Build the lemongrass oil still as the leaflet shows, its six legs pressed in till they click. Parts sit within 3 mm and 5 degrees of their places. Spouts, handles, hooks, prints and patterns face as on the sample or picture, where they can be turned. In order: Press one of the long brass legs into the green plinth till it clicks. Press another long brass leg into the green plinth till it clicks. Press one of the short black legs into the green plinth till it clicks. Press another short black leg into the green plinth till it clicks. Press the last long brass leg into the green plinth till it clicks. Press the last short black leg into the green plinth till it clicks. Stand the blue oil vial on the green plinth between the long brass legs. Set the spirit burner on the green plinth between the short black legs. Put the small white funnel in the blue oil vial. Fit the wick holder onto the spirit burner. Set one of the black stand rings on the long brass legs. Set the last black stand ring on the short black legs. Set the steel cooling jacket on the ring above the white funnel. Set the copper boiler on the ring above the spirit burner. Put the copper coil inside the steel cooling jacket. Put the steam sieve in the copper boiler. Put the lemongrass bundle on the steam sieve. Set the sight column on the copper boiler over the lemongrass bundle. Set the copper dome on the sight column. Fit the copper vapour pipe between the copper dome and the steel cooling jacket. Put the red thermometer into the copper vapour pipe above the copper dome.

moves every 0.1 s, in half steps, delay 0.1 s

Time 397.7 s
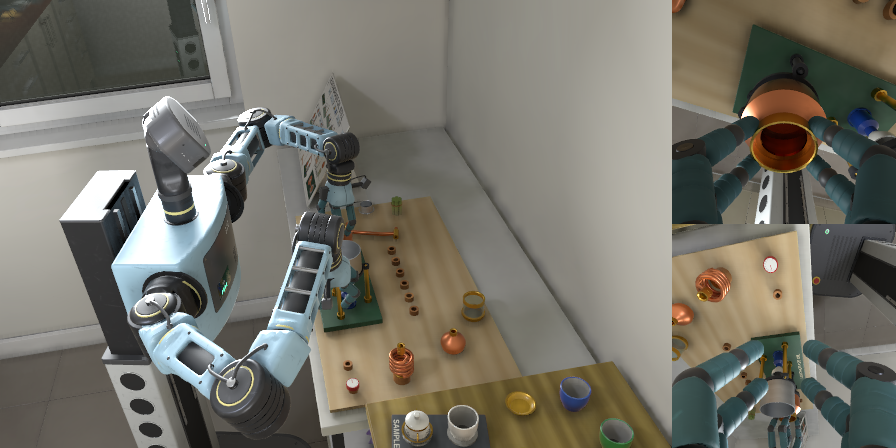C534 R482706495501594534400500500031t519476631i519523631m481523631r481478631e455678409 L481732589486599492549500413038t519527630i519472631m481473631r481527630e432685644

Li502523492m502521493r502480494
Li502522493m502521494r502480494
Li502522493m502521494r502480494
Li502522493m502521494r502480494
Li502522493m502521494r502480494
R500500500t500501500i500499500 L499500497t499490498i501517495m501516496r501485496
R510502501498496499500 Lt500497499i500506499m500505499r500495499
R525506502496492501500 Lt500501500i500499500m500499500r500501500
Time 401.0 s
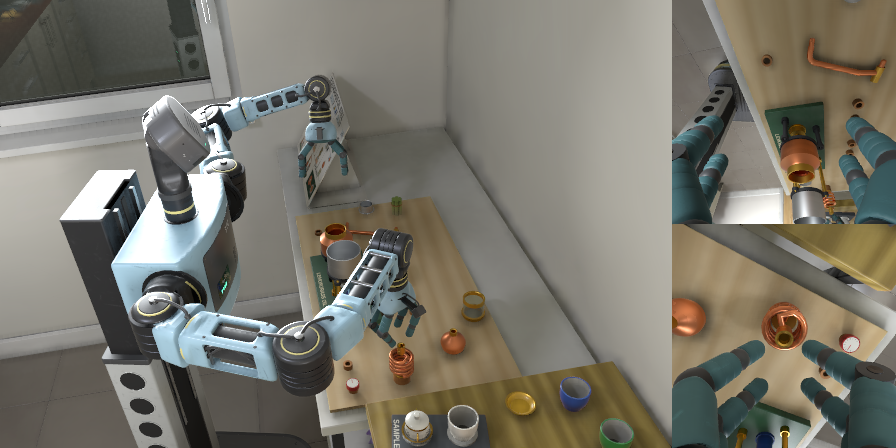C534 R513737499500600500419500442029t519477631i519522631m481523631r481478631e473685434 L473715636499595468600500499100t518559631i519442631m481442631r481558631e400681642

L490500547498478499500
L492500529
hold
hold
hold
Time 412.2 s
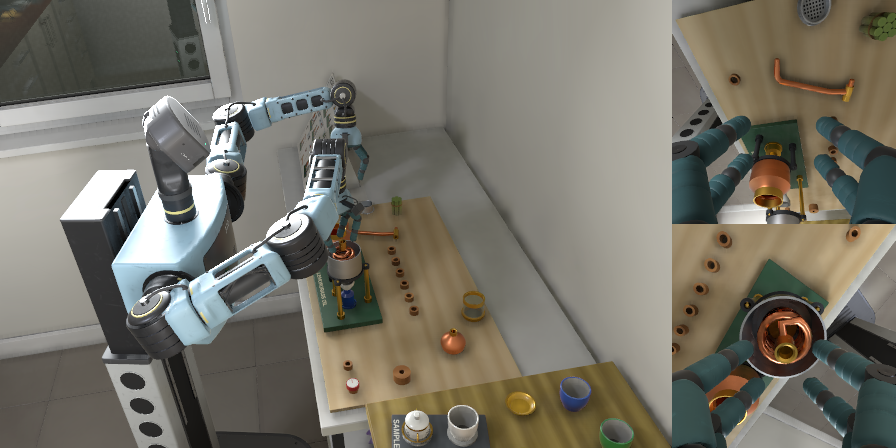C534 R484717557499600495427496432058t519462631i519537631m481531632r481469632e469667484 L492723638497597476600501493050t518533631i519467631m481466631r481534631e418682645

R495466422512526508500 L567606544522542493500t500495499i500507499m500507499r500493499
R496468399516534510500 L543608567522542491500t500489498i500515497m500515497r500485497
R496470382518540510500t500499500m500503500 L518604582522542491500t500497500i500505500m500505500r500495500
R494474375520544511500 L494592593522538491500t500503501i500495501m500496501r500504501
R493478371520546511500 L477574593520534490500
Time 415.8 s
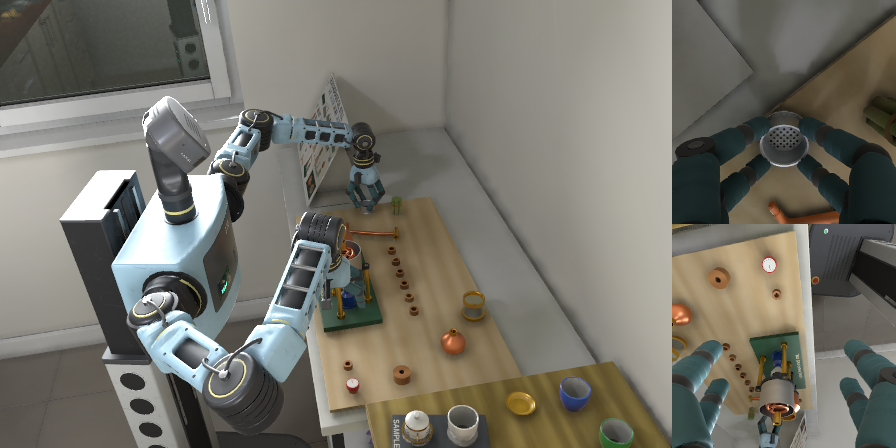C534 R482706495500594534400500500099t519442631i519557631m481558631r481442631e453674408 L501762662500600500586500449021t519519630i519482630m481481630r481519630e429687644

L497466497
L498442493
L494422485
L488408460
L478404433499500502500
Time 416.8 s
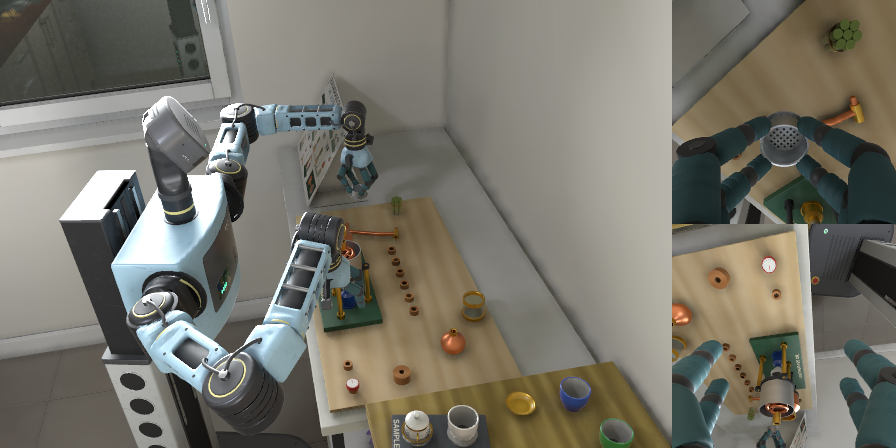C534 R482706495500594534400500500099t519442631i519557631m481558631r481442631e453674408 L496735642500600501586500449020t519518630i519482630m481482630r481518630e420682645

L460442364
L459448361
L459454359
L459460359
L459466359
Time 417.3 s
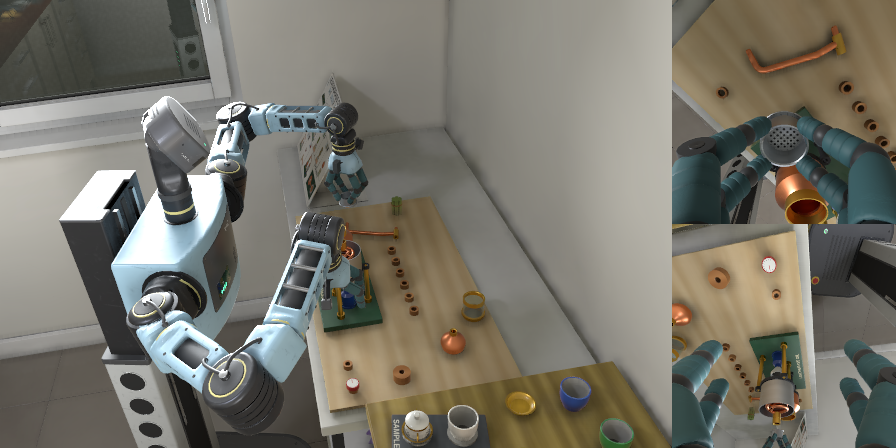C534 R482706495500594534400500500099t519442631i519557631m481558631r481442631e454674408 L488725615500600501586500449020t519518630i519482630m481482630r481518630e418681645

L459476366
L464488378
L471504406
L478516433
hold
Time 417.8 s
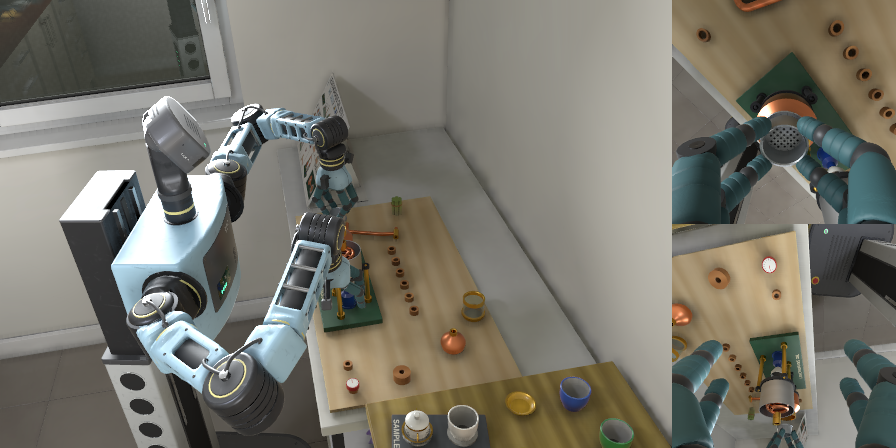C534 R482706495500594534400500500099t519442631i519557631m481558631r481442631e454674408 L482722592500600501586501449020t519518630i519482630m481482630r481518630e428683644

L491510482
hold
hold
L499498497
hold
L498500499
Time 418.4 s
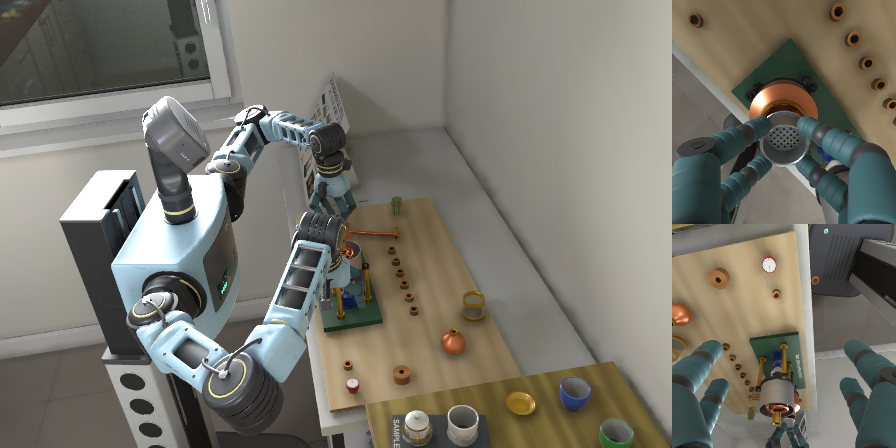C534 R482706495500594534400500500099t519442631i519557631m481558631r481442631e453674408 L481723589499600500586501449020t519518630i519482630m481482630r481518630e431684644

L497506501499500497500
L497512501498500495500
L497514501
L496516501
L496516499
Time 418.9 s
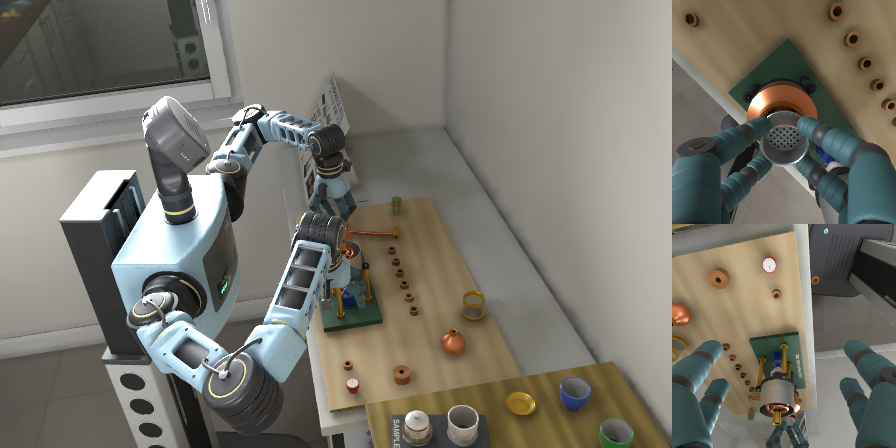C534 R482706495500594534400500500099t519442631i519557631m481558631r481442631e453674408 L481725589501600499586499449020t519518630i519482630m481482630r481518630e429683644

L498516499
L498516499
L498514499
hold
L498504499
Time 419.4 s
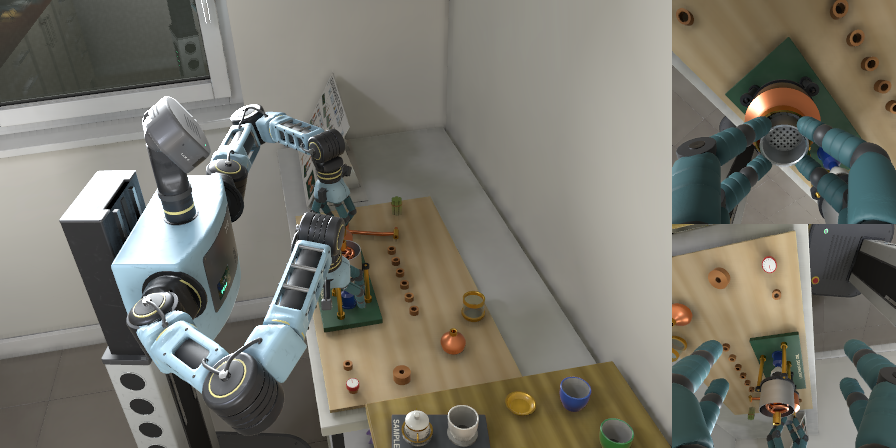C534 R482706495500594534400500500099t519442631i519557631m481558631r481442631e453674408 L481728589501600499586498449020t519518630i519482630m481482630r481518630e428683644

hold
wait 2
Lt499494499i501510497m501510497r501490497
Lt500498499i500503499m500503499r500497499
Lt500501500i500499500m500499500r500501500
Lt500503500i500497500m500497500r500503500
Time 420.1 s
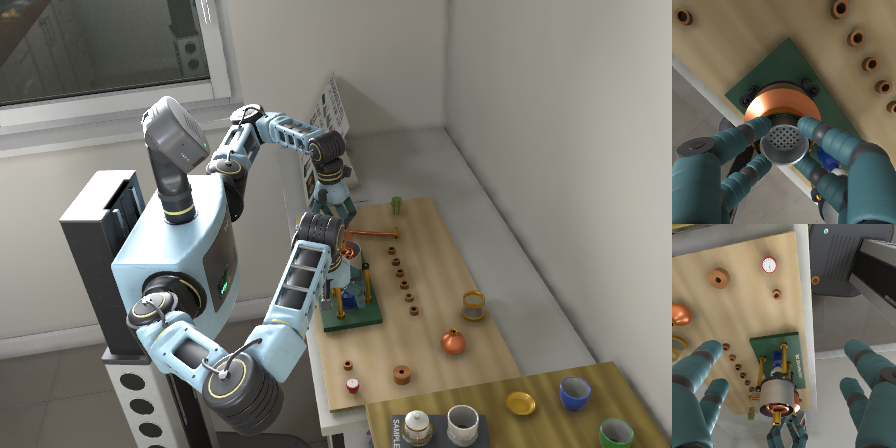C534 R482706495500594534400500500099t519442631i519557631m481558631r481442631e453674408 L481729589501600499586498449021t519519630i519482630m481482630r481519630e428683644

Lt500505500i500495500m500495500r500504500
Lt500510500i500489500m500489500r500510500
Li500487500m500487500r500510500
Li500489501m500489501r500506501
Lt500502501i500496501m500497501
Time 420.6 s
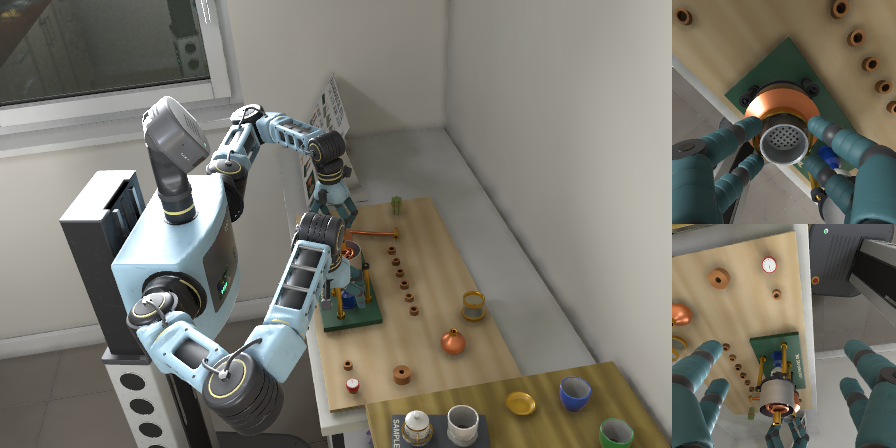C534 R482706495500594534400500500099t519442631i519557631m481558631r481442631e453674408 L481729589501600499586498449040t519528630i519472630m481472630r481528631e428683644

Li500501501
Lm500502500
hold
L498496499
L498484499
L498470499
L506458508500496500500
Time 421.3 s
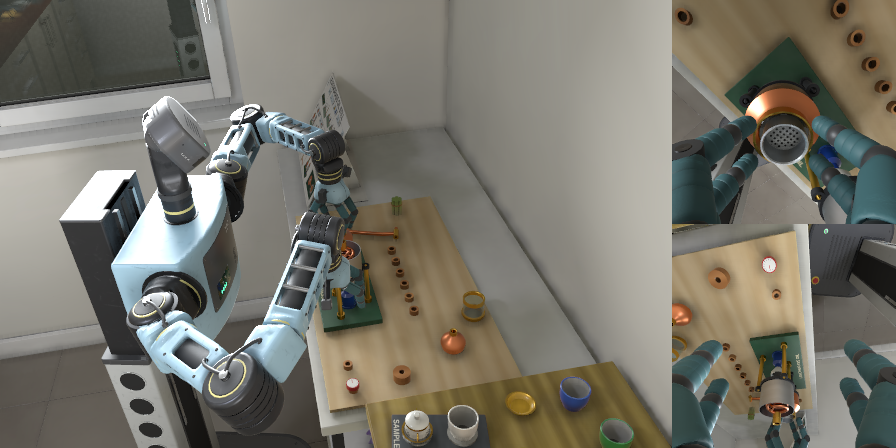C534 R482706495500594534400500500099t519442631i519557631m481558631r481442631e453674408 L481728589501600499586498449044t519530631i519470631m481469631r481530631e427683644

L514454520500492500500
L529464544500480500500
L544480564500470500500
L557500581500460500500
L564516592502454501500
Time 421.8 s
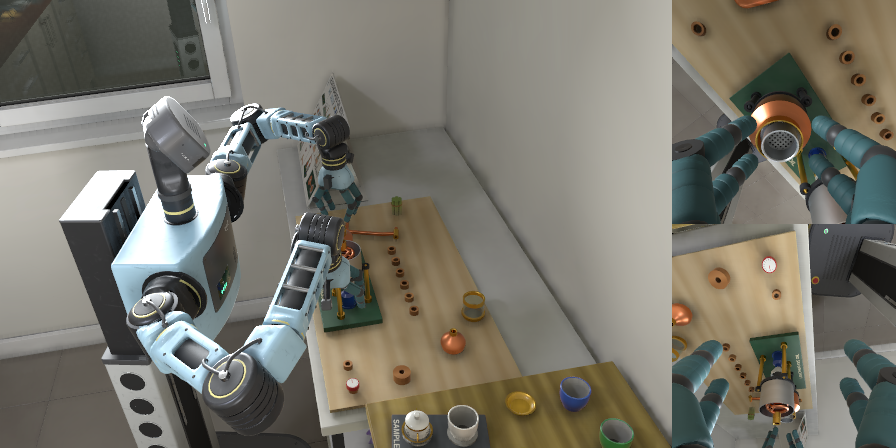C534 R482706495500594534400500500099t519442631i519557631m481558631r481442631e453674408 L485721595501600498590498457044t519530631i519470631m481469631r481530631e428683644

L566528597502450501500
L568536597502450501500
L567540595503448499500
L567544595503448499500
L565546594504448499500
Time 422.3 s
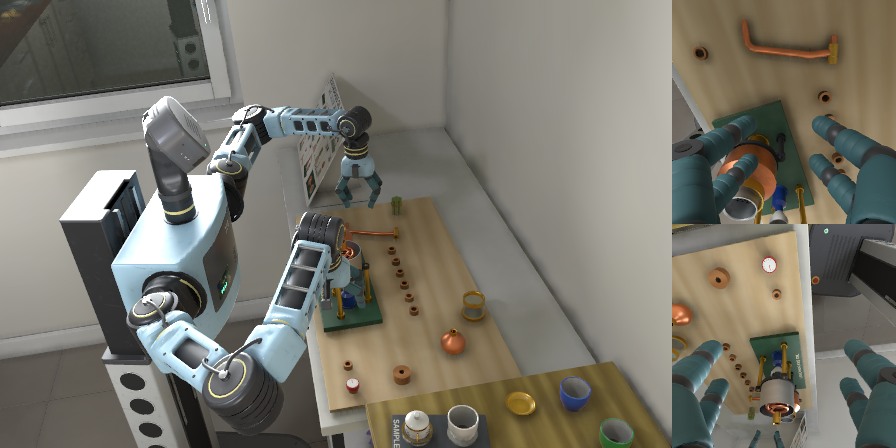C534 R482706495500594534400500500099t519442631i519557631m481558631r481442631e453674408 L499726613500600498599499488044t519530631i519470631m481469631r481530631e429684644

L565548594504448499500
L565550594503448499500
L566552592503448499500
L564556592503448499500e553520486
L563556589503450499500e559520482
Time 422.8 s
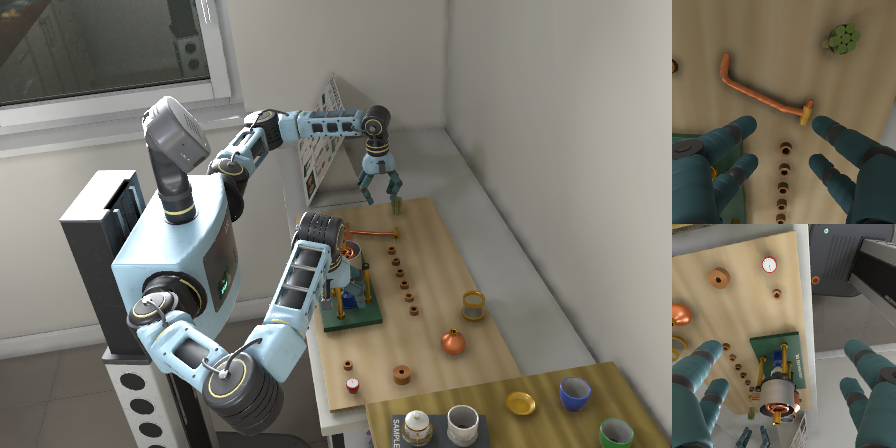C534 R482706495500594534400500500099t519442631i519557631m481558631r481442631e453674408 L512736632500600499597500524044t519530631i519470631m481469631r481530631e436687643

L559556586503452499500e565520478
L554552578504456499500
L544544562504466499500
L531536544504478499500
L518522527
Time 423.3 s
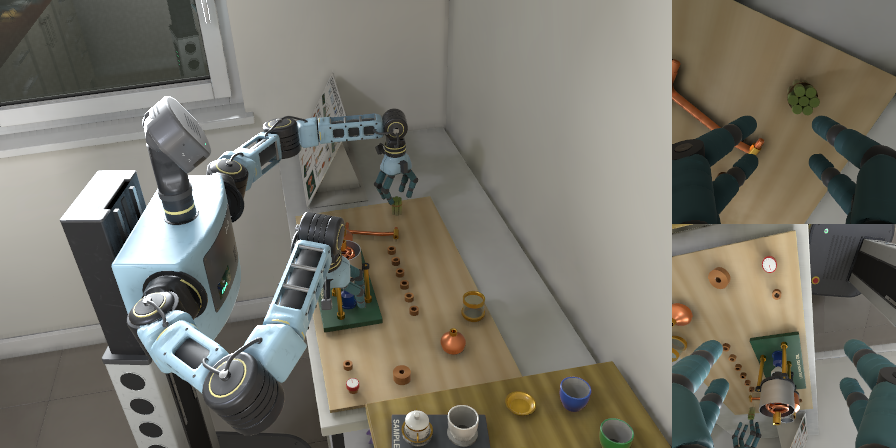C534 R482706495500594534400500500099t519442631i519557631m481558631r481442631e453674408 L524747648499600499585501553044t519530631i519470631m481469631r481530631e448691638

hold
hold
hold
hold
hold
L499510497501498498500
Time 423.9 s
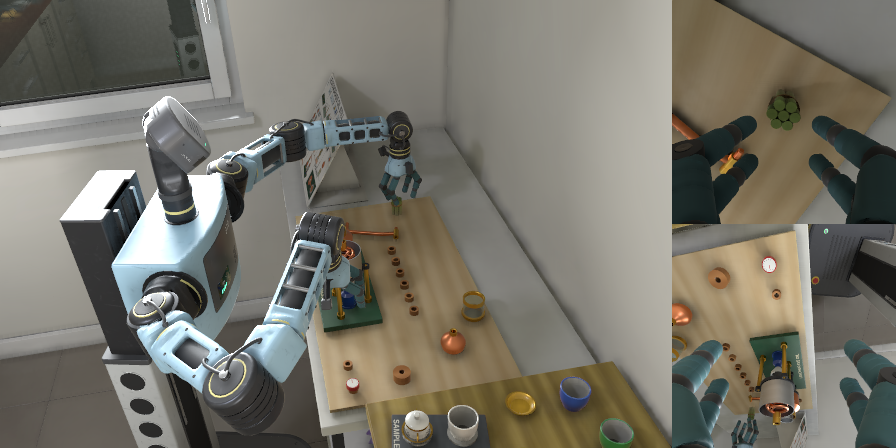C534 R482706495500594534400500500099t519442631i519557631m481558631r481442631e453674408 L526750652500600500582500557044t519530631i519470631m481469631r481530631e451693637

L498520499
L498528499
L498530499
L499524497
L499518497
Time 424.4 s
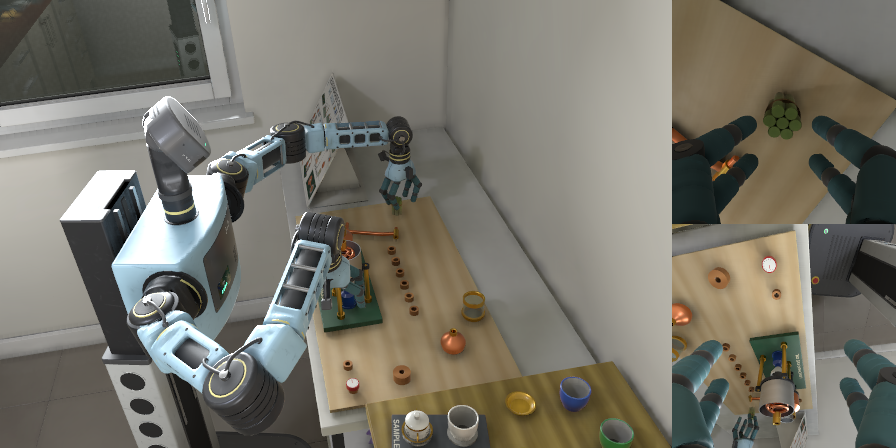C534 R482706495500594534400500500099t519442631i519557631m481558631r481442631e453674408 L527754652500600501582499558044t519530631i519470631m481469631r481530631e451694636

hold
hold
hold
L496500499
hold
hold
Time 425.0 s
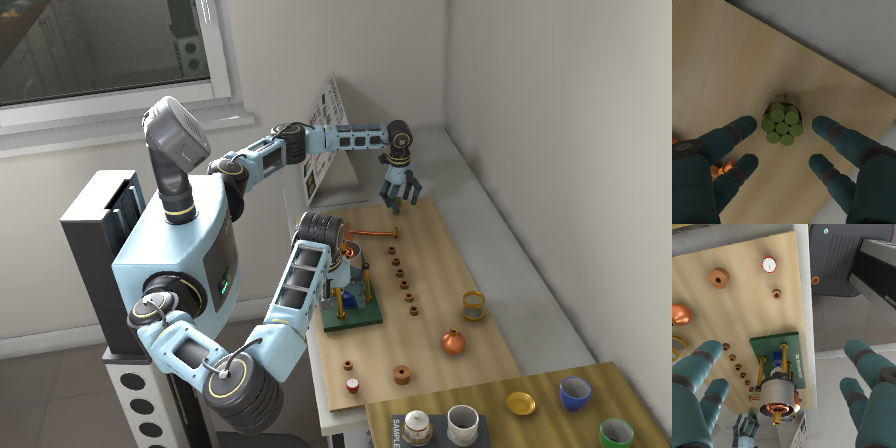C534 R482706495500594534400500500099t519442631i519557631m481558631r481442631e453674408 L527757652500600501582499558044t519530631i519470631m481469631r481530631e451694636

L499498497t499493500i500504500
hold
Lt500494500i500504500
Li500504500
Li500504500
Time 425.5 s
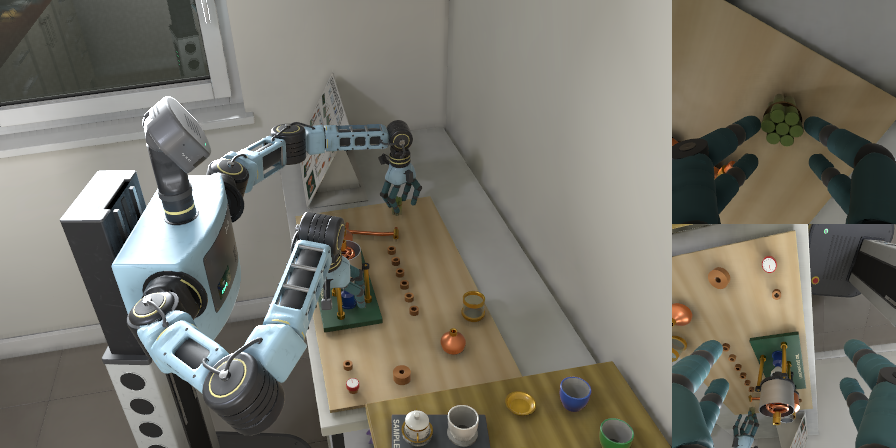C534 R482706495500594534400500500099t519442631i519557631m481558631r481442631e453674408 L527757652500600501582499558034t519523631i519474631m481469631r481530631e451694636

Li500504500
Li500503500
Li500504500
Lt500499499i500505499
Lt499499499i500506499
Lt499498499
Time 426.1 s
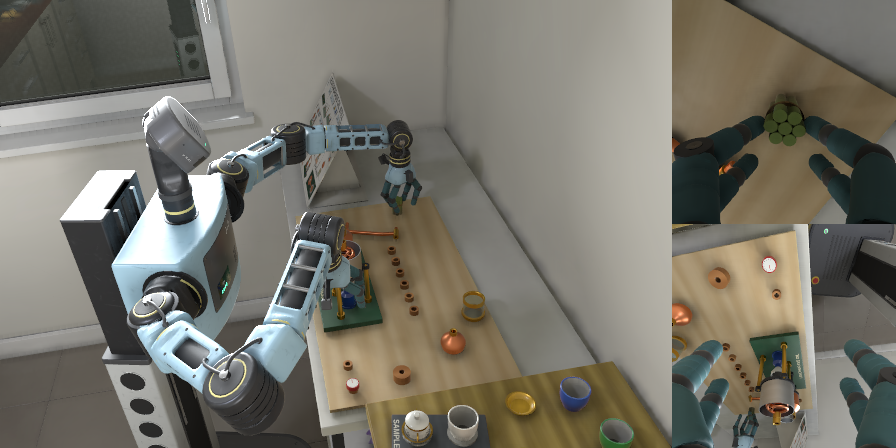C534 R482706495500594534400500500099t519442631i519557631m481558631r481442631e453674408 L527757652500600501582499558029t519523631i519478632m481469631r481530631e452694636

Lt499497499
Lt500496499i500503499
Lt501495499
L496494499t502494500i500502499
L497484497
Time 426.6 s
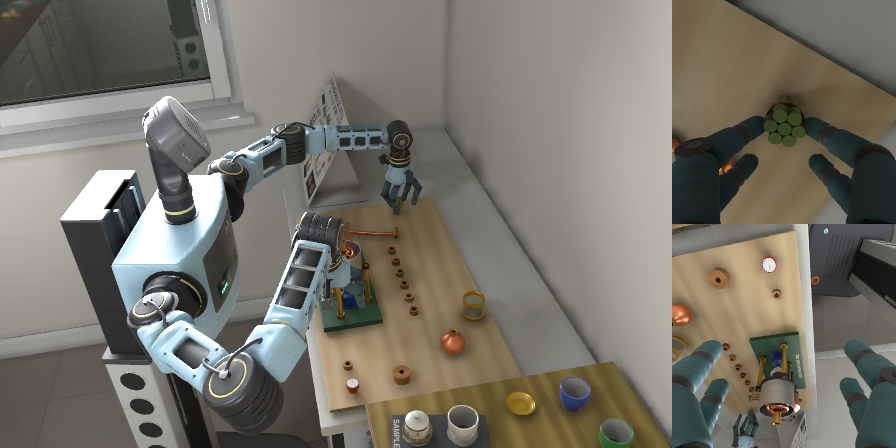C534 R482706495500594534400500500099t519442631i519557631m481558631r481442631e453674408 L527757652500600501582499558028t518522631i519478632m481469631r481530631e452694636

L496466494
L486444480500498500500
L475424462500494500500
L459412440500492500500
L447408421500490500500
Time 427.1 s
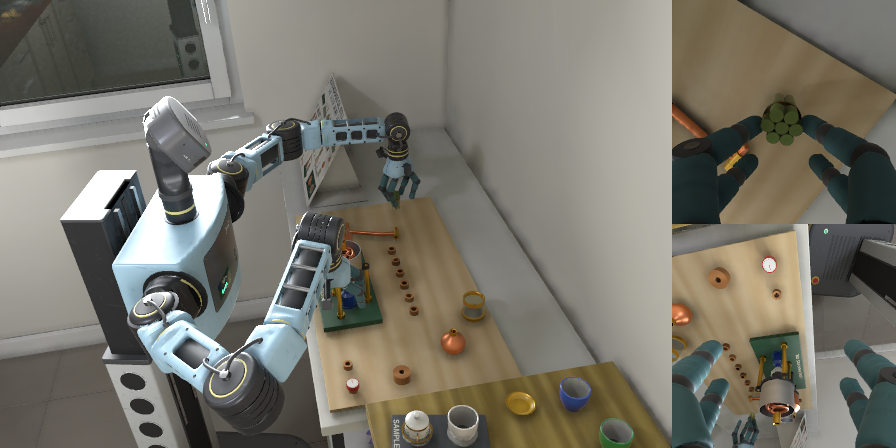C534 R482706495500594534400500500099t519442631i519557631m481558631r481442631e453674408 L525750650501600501581499558028t520520631i519476632m481469631r481530631e449692638

L439412407499490502500
L433416399499488502500
L431422392497488501500
L428428389497488501500
L427432386497488501500
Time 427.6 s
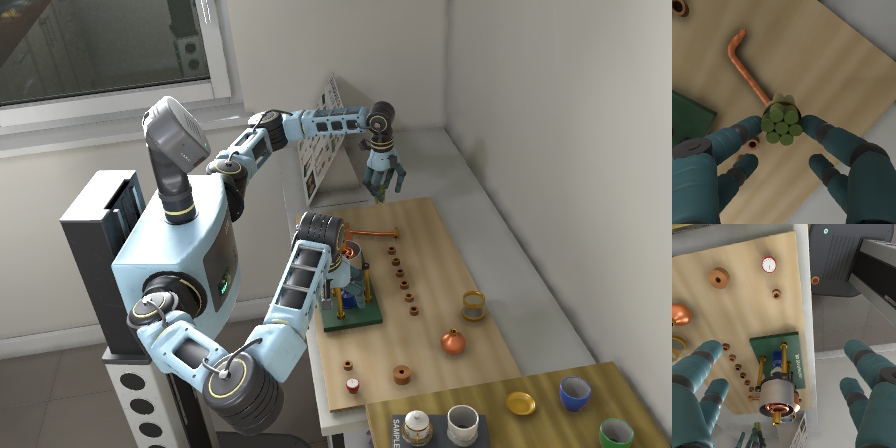C534 R482706495500594534400500500099t519442631i519557631m481558631r481442631e453674408 L513731630501600501576498565028t520520631i519476632m481469631r481530631e438687642

L427436386499488502500
L425442386499488502500
L426446384499488502500
L424450383497488503500
L424456383497488503500
